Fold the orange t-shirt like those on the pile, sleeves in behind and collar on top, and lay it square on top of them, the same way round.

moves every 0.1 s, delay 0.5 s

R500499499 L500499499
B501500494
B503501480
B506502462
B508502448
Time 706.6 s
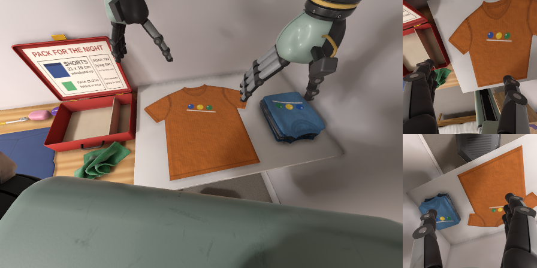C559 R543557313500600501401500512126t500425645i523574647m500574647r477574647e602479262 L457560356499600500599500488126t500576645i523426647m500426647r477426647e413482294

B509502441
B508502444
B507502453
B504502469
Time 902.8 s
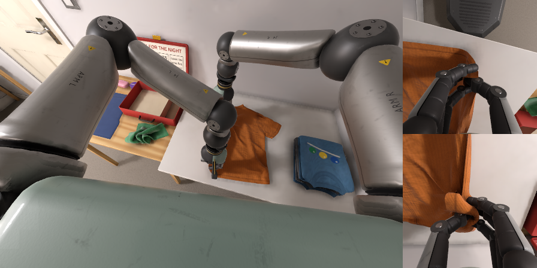C559 R524633366500600501402499522000t500497641i523503643m500516648r477500642e574536315 L512644301500600500401500512000t500499641i523506641m500485649r477504642e454541332

hold
hold
hold
L500500498
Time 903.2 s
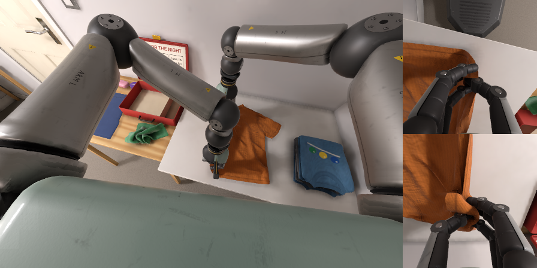C559 R525631366500600501402499521000t500497641i523503643m500515648r477500642e575535315 L512644301500600500401500513000t500499641i523506641m500485649r477504642e454541332

hold
hold
L500499499
hold
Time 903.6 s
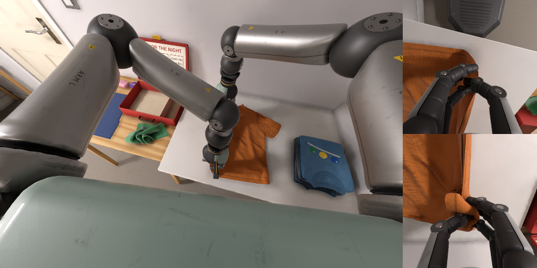C559 R525631366500600500402499521000t500497641i523502643m500515648r477500642e575535315 L512644301500600500401500513000t500499641i523506641m500485649r477504642e454541332

hold
R499502499 L500500499
R498505500500500501500 L500500499501500501500
R496509500500500502500 L500501499501501502500
R496512500501500503500 L501501498501501503500
R497514500501500504500 L501502498501501504500e512495498
R498515499501500504500 L501502499501501504500e515491496
R499514499501500505500 L502502498501501505500e517491496
R501511498501500506500 L503502497501501506500e522494494
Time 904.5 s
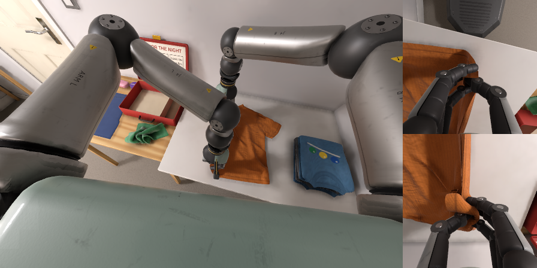C559 R524634366498600500402498521000t500497641i523502643m500515648r477500642e575537315 L513644301498600500401498514000t500499641i523506641m500485649r477504642e456541331

R505509497502500506500 L505504498501501507500
R508508497502499507500 L507504497501501507500
R511507496501499507500 L508504496501500507500e527499490
R512506496501499507500 L509504497501500507500e528495488
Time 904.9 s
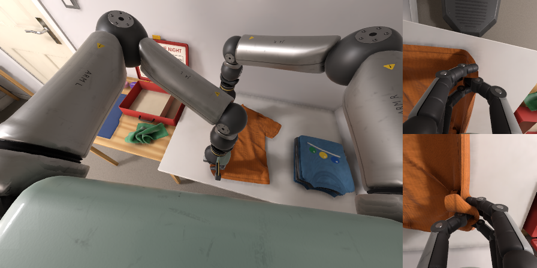C559 R523640367492600501403491521000t500498641i523501643m500516648r477500642e578542315 L513645301492600502401492515000t500499641i523506641m500485649r477504642e463538329

R512507495502499507500r500498500 L510504497501501507500e527499488
R512508495502500507500t500513493 L510505496501501506500e527504487
R512508496501500507500 L510507496501500507500
R512508496501499507500m500481493 L510508497501500507500
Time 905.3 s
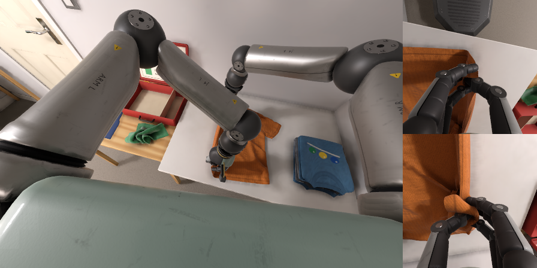C559 R526644366482598503404481520000t500498641i523501643m500516648r477499642e588545312 L516647300481598503403481516000t500499641i523506641m500485649r477504642e474537326

R511508496501499506500 L510508497501500505500e518520490
R509506497501499505500t500513492i500497498r500498499 L507506498502500504500e510524496
R506505497501499503500m500480493 L503504499501500503500e505522499
R503503498501500502500 L501502499e502515501
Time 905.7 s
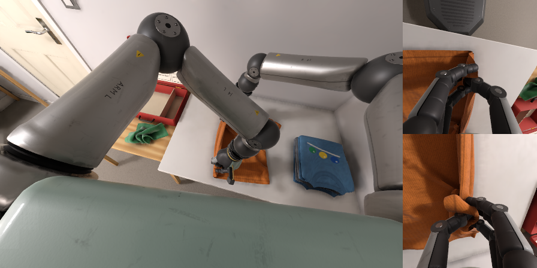C559 R531647365473596506406472519000t500498641i523501643m500516648r477499642e598549308 L519649299473596505405472516000t500499641i523506641m500485649r477504642e486539320

R501501498500500501500i500497499 Le500507501
hold
hold
Rt500514492
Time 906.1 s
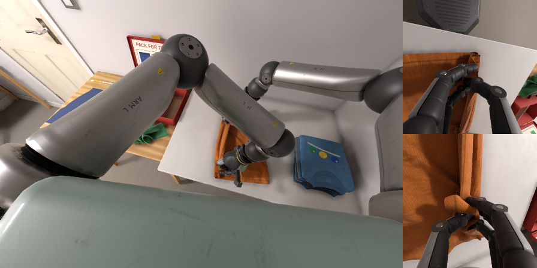C559 R536651364464593507409463517000t500498641i523501643m500516648r477498642e604552304 L523652299464593506408464515000t500499641i523506641m500485649r477504642e492547317

hold
L499500499
hold
R498499500
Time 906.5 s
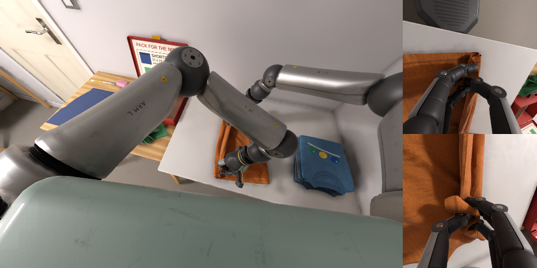C559 R536651363463593507409462517000t500498641i523501643m500516649r477498642e606553304 L524652298464593506408464516000t500499641i523506641m500485649r477504642e492548317

hold
L499499499
hold
hold
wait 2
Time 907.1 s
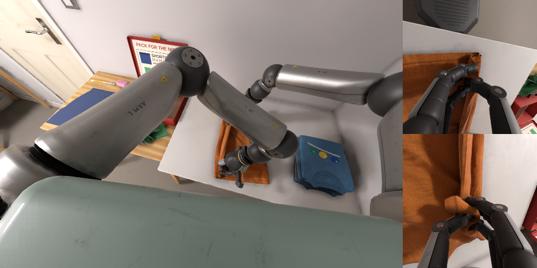C559 R536651364463593506409463517000t500499641i523501643m500516649r477498642e605553304 L524652298464593506408464516000t500499641i523506641m500485649r477504642e492548317

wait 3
R496496500500500499500 L498497499
R493493501500500497500 L497495500500500499500e497492503
R489490502500500495500 L493493501500499496500e489486507
R485488502499501494500 L489491501499499494500e482484510
R480487504499501493500 L486491502499499493500e477481512
R478488505499500491500 L484491502498499492500e472479513
R477489506499500491500i500497499m500479492 L482492503498499492500e468484514
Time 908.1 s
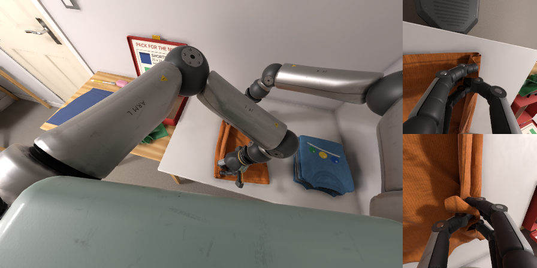C559 R535650364465593506408464517000t500499641i523501643m500516649r477498642e603552305 L523652299465593506408464516000t500499641i523506641m500485649r477504642e491547317

R476493505498501491500r500498499 L481495503498499492500
R476498505498501491500 L481498504499499492500
R476502505499501491500 L481500505499499492500
R477506504499501492500 L479504504499500492500
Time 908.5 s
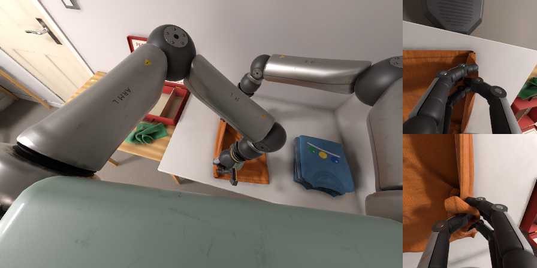C559 R528645366475597505405474518000t500499641i523501643m500516649r477498642e593547310 L518648300474597504405474515000t500499641i523506641m500485649r477504642e482538322

R478509503499501492500 L479507504499500492500e457511511
R481511503499501493500 L481508503499499493500
R484511503499500494500 L484508503499499494500
R489508501500500496500 L489506502500499496500t500487492
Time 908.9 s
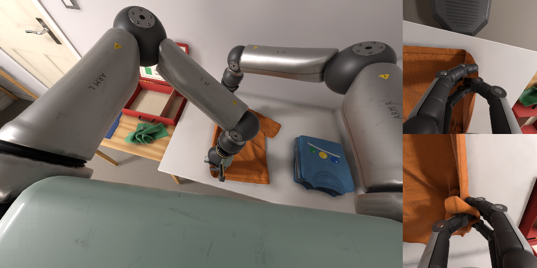C559 R518644368488599503403487520000t500499641i523500643m500516649r477497642e575546316 L511647302486599502402486514000t500499641i523506641m500485649r477504642e466537328

R493506500500500498500 L493504501500500498500
R498503500500500499500 L497502500500500499500
R500500499
hold
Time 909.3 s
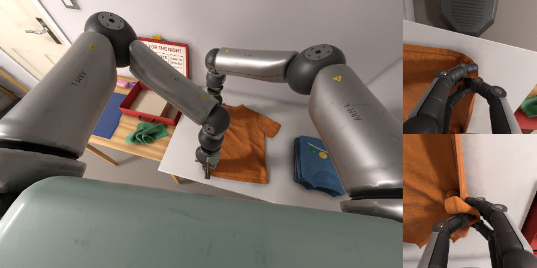C559 R510649370498600500402498521000t500499641i523500643m500516649r477497642e557549317 L503651303497600500401497514000t500499641i523506641m500485649r477504642e450541332

hold
hold
hold
R501499498 L501499499
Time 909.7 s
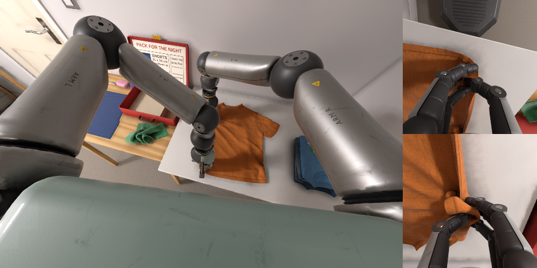C559 R508651370500600500402500521000t500499641i523500643m500516649r477497642e552551317 L501653304499600500401499513000t500499641i523506641m500484649r477504642e446542332

R502499498
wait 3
R503497498500500501500 L502498499500500501500
R505495498500500503500 L504496498501501502500
R509493498501499505500 L508494497501501503500
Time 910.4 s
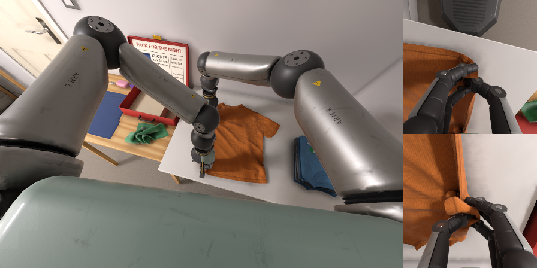C559 R508651370500600500402500521000t500499641i523500643m500516649r477497642e553551317 L501653304499600500401499513000t500499641i523506641m500484649r477504642e446542332

R512491496502499506500 L510493496501501504500
R516491495501499508500e537493499 L512493496501501505500
R517493496501498509500 L514494496501501506500
R518496496502498510500 L515496496501500506500
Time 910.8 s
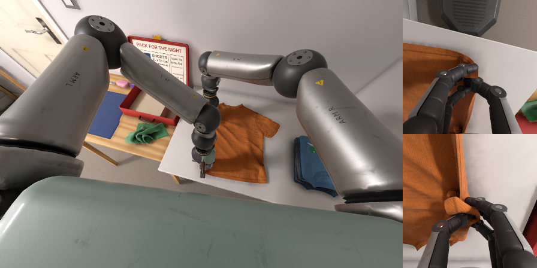C559 R509650370497600500402497521000t500499641i523500643m500516649r477497642e556550317 L502651304497600501401497514000t500499641i523506641m500484649r477504642e449541332

R517498496502499510500 L514499496501500507500
R517500496502499510500 L514501496501500507500e532498491
R516502495501499510500 L514502495501500507500e533495489
R515503495501499510500 L513502496501500507500e533495487
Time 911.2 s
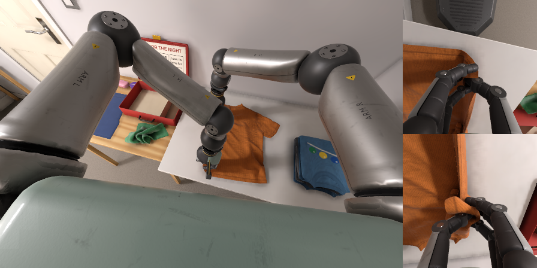C559 R515647369487599502403487519000t500499641i523500643m500516649r477497642e572547317 L507649303491600502402491515000t500499641i523506641m500484649r477504642e459539331

R515503496502499510500 L512503496501500507500e530497487
R516506496502499510500 L512506496501500506500e529503486
R515510496501499509500 L511508497501500506500
R512510497501499508500 L509509498501500505500
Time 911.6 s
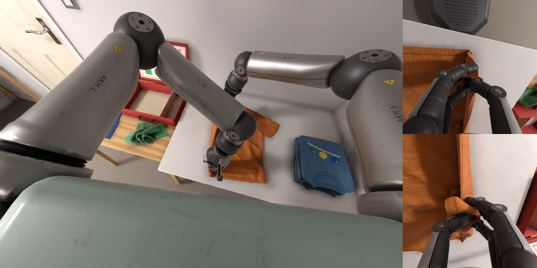C559 R523647368470595505406470517000t500499641i523500643m500516649r477497642e589549312 L514649301479598503403479515000t500499641i523506641m500484649r477504642e473538326

R510509497501499507500 L507509498501500504500
R507506497501500505500 L504507498500500503500
R504504498501500504500 L503504498
R501502499
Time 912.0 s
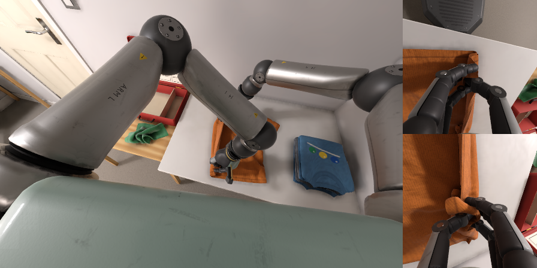C559 R529650367457590507411457514000t500500641i523500643m500516649r477497642e601554306 L519652301470595505406469514000t500499641i523506641m500484649r477504642e485539320

L499501499
hold
hold
hold
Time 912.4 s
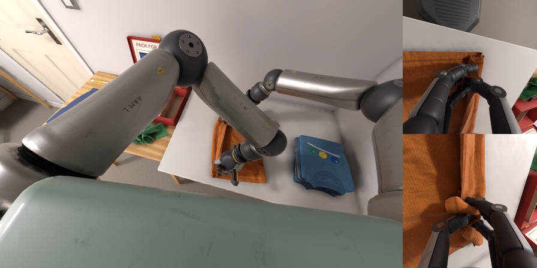C559 R532653366451587508414450513000t500500641i523500643m500516649r477497642e606558303 L521655300466594505407466514000t500498641i523506641m500484649r477504642e491542317

hold
hold
R498499499 L498499499
hold
hold
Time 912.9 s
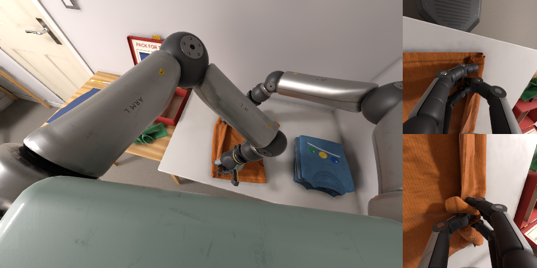C559 R532653366450586508415450513000t500500641i523500643m500516649r477497642e607558302 L521655300466594505407466514000t500498641i523506641m500484649r477504642e491542317

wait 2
R501499499500500497500t500511494i500498499m500480492r500500501 L500499499500500499500t500489494i500499501m500521492r500499500
R502498499499500495500t500503499i500502501m500485495r500504502 L501499499500500497500t500497498i500495503m500516494r500495502
R502498499499500494500t500490503i500510503m500494497r500513504 L501498499500500495500t500510503i500486505m500508497r500488504
R501498499499500494500t500490504i500508503m500493498r500511504 L501498499499500495500t500510504i500489505m500509497r500490504
R502498499499500494500t500485504i500511503m500496497r500514503 L501499498499500495500t500515504i500488503m500506496r500489503
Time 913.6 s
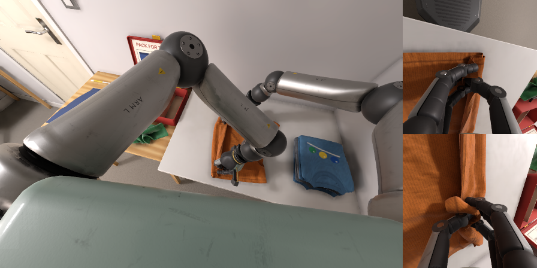C559 R532653366450586508415450513000t500500641i523500643m500516649r477497642e607558302 L521655300466594505407466514000t500498641i523506641m500484649r477504642e491542317

R503498499499500494500i500505501m500495497r500506501 L501499498500500495500t500511504i500495502m500506497r500495502
R502498499500500494500t500488502i500506501m500500498r500505501 L502499499500500496500t500512502i500494500m500501497r500494500
R502497499500500493500t500497501i500502500m500501500r500501500 L502499499499500496500t500504501i500498500m500499500r500498500
R502497499499499494500t500497500i500504500m500505501r500504500 L501499498499500495500t500503500i500495500m500494501r500495500
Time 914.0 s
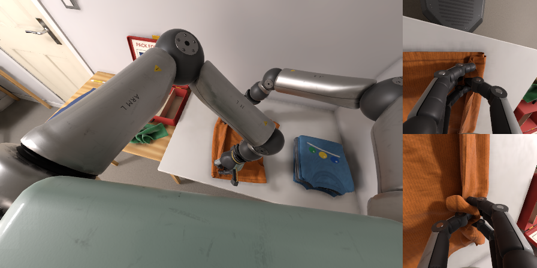C559 R533653366457590506411457514002t500494643i523507645m500514648r477506645e604556304 L522655300472596504405472514000t500504642i523496645m500487649r477495645e488542319

R501498499499500494500t500501500i500502500m500503501r500502500 L501498499500500495500t500499499i500497500m500496501r500498500
R502498499499500494500t500497499i500505500m500506500r500505500 L501498499500500495500t500502499i500495500m500494501r500495500
R503498498499500494500t500500499i500501500m500502500r500501500 L502499499499500495500t500500499i500498500m500498500r500499500
R502498498499500494500t500497500i500504500m500504500r500504500e487491506 L502499499499500496500t500504500i500496500m500496500r500496500
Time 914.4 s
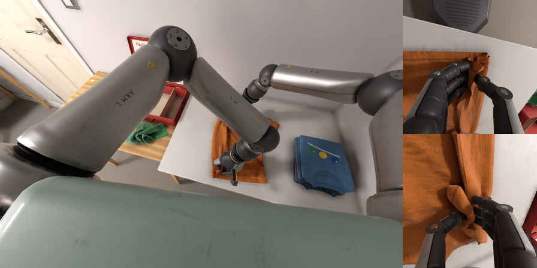C559 R535653366466594506407466514012t500482646i523513647m500512646r477513647e601553306 L523655300478598503404478515007t500516646i523489647m500491645r477489646e484541321

R502498499499500494500t500499500i500501500m500501500r500501500 L502499498499500496500t500501500i500499500m500499500r500499500
R505498499499500494500t500496500i500504500m500504500r500505500 L504499498500500496500t500505500i500495500m500495500r500495500
R509499497499500495500t500499500i500501500m500501500r500501500 L507499498500500497500t500501500i500499500m500498500r500498500
R511498496500500495500t500496500i500504500m500504500r500504500 L508499497500500498500t500504500i500495500m500495500r500495500
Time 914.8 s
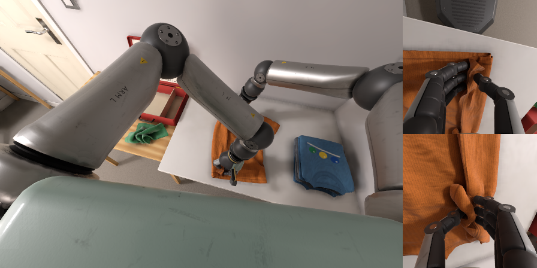C559 R537652366474597504405474515017t500482645i523517647m500517646r477517647e598551308 L524655299486599503402485515013t500517645i523485647m500485647r477485646e480541323

R511498496500500495500t500499500i500501500m500501500r500501500 L509499497500500498500t500501500i500499500m500499500r500499500
R510498497499500495500t500495500i500504500m500504500r500504500 L509499497499500497500t500505500i500496500m500496500r500496500
R510497498499500496500t500493500i500507500m500507500r500506500 L508498498499500497500t500507500i500493500m500494500r500493500
R508493498499500496500t500490500i500509500m500509500r500509500 L506494499500500497500t500510500i500490500m500490500r500490500
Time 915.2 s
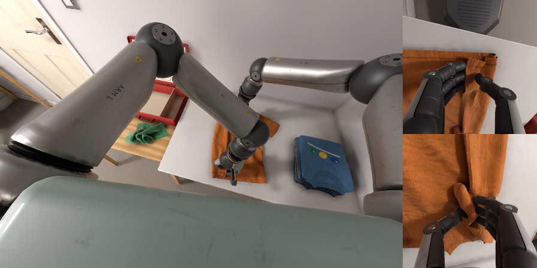C559 R540652365483599502403483515022t500479645i523519647m500519647r477520647e595548310 L527655299491600502402491515020t500520645i523482647m500482647r477482647e479542324

R507489497499500496500 L505489498500500497500t500509500i500491500
R505486497500499496500 L504487498500500497500m500494500r500495500e496491501
R505485498500500496500m500502500 L504486498500500497500e494490502
R504481498500500497500 L502481499e493489502
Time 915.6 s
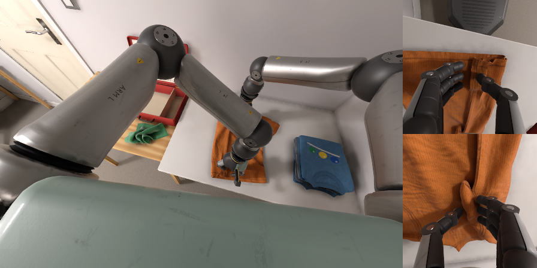C559 R545651364490599501402490515032t500474645i523525647m500525647r477524647e594547310 L531654298495600501401495515030t500524645i523477647m500477647r477477647e479542324

R503476496499500498500 L499476499500500499500r500499500e494485500
R503473496499500498500 L499473499
R503473496500500497500 L499473499
R503473496500500497500 L499473499
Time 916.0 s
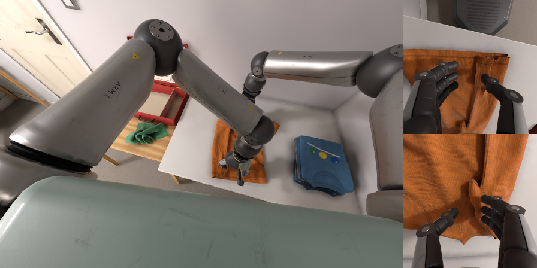C559 R548646363495600501401495515044t500468645i523530647m500530647r477530647e594542310 L534649297499600501401499515044t500532645i523470647m500470647r477470647e478539324

R502476497 L499476499
R501485498499500499500 L499485500
hold
R499499500 L499499499
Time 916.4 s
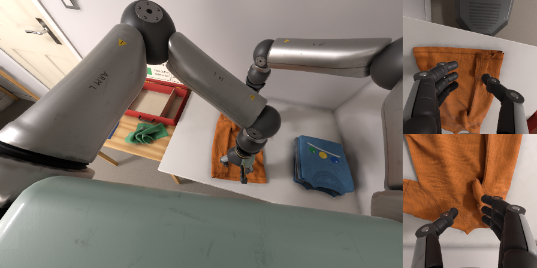C559 R550636362498600500401498515045t500468645i523530647m500530647r477530647e595536308 L534638298500600501401500515045t500532645i523469647m500470647r477470647e475532324

hold
B500499500
B499491500
B496476500
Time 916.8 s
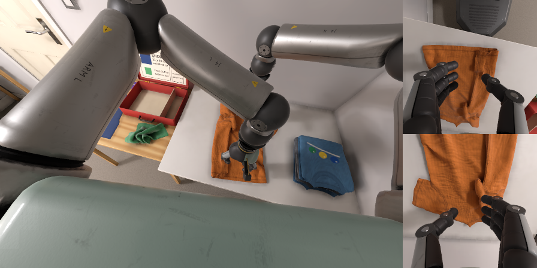C559 R551629362500600499401500515045t500468645i523530647m500530647r477530647e595532308 L534632298500600500401500515045t500532645i523469647m500469647r477470647e473528324

R502499498 B494463500
B494459500
B495464500
B497477500
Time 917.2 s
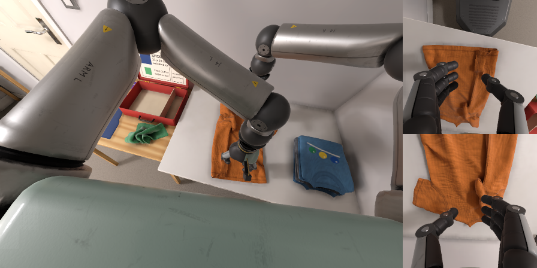C559 R551629361501600499401501515045t500468645i523530647m500530647r477530647e596532308 L535632297500600500401500515045t500532645i523469647m500469647r477470647e474528324

hold
hold
hold
hold
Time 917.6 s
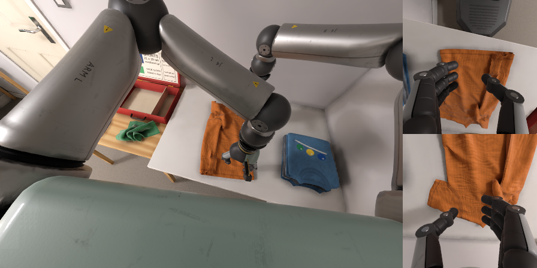C559 R550629362500600500401500515045t500468645i523530647m500530647r477530647e593532308 L533632297499600501401499515045t500532645i523469647m500469647r477470647e472528325

hold
hold
hold
hold
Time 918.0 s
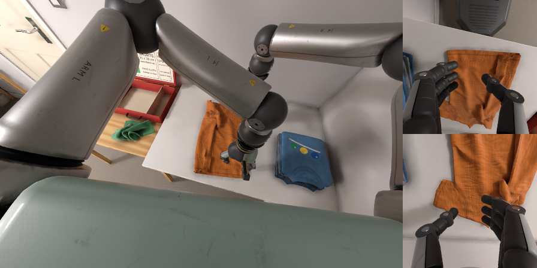C559 R550629362501600499401501515045t500468645i523530647m500530647r477530647e596532308 L534632298500600500401500515045t500532645i523469647m500469647r477470647e474528324

hold
hold
R503501498500502500500 L501501499
R507503498500504500500t500501500 L503503499i500501500m500501500
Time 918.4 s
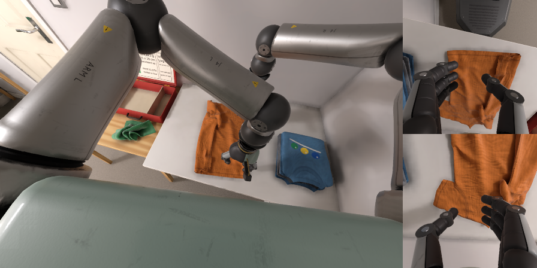C559 R551629362500600499401500515045t500468645i523530647m500530647r477530647e594532308 L534632297499600500401499515045t500532645i523469647m500469647r477470647e473528324

R509506497500507500500 L505505499500499500500
R512508497500510500500i500499500r500499500 L506507499t500499500
R515511496501513500500m500499500 L508509499500499500500r500501500
R519513495501515499500t500501500 L509511500500499500500i500501500m500501500
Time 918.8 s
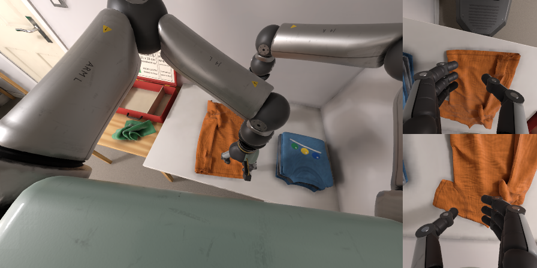C559 R552630361500600499401500517045t500468645i523530647m500530647r477530647e596532308 L534632297500600500401499515045t500532645i523469647m500469647r477470647e474528324

R521514495500516499500r500499500 L510512500500498499500t500499500
R520514496500516500500t500501500i500499500m500499500r500499500 L510512499t500498500i500501500m500501500r500502500
R520514496501515500500t500501500m500499500 L510512500500499500500t500496500i500502500m500502500
R519513495501515500500t500501500r500499500 L510511500500499500500t500499500m500501500
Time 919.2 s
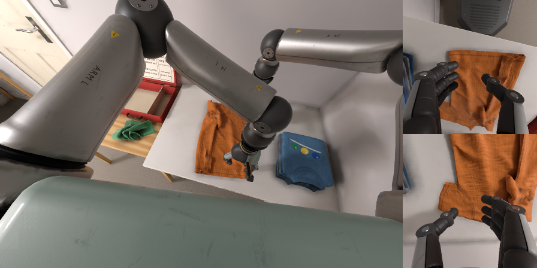C559 R557633361500600500405500530044t500468645i523530647m500530647r477530647e600535306 L537635297499600500401499514044t500532645i523470647m500470647r477470647e477531323

R517512495500513500500t500501500m500499500 L509509499500499499500i500501500
R514509497500511499500 L506507499500499499500
R509506498500508499500 L503506500
R505503498500505500500 L502504500500499500500
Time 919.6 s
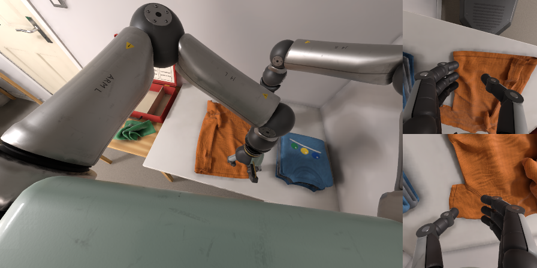C559 R566640359500600500415500552042t500469645i523529647m500529647r477529647e606540303 L542641298500600500401500512041t500530645i523471647m500471647r477471647e481535322

R502501498
hold
hold
R499499499
